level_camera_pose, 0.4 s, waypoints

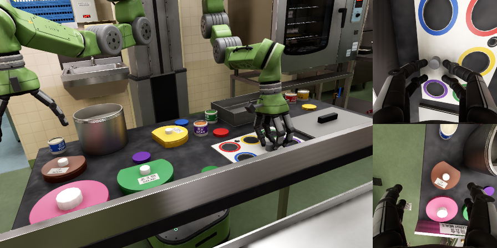R -410 219 566, 0 100 0, 84 0 54, 126, tips 18 -74 147, 18 74 147, -18 74 147, -18 -74 147. L 236 352 645, 8 98 -16, -43 17 88, 29, tips 18 23 146, 18 -22 146, -18 -22 146, -18 23 146. Base. Camera 376, -3 39 92, 100 7 0
R397555391500600500584500554126t500500500i500500500m500500500r500500500 L559588411508598484457517588029t500500500i500500500m500500500r500500500 B500500500

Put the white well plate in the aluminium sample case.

L559588411508598484457517588019t500494500i500506500m500506500r500494500
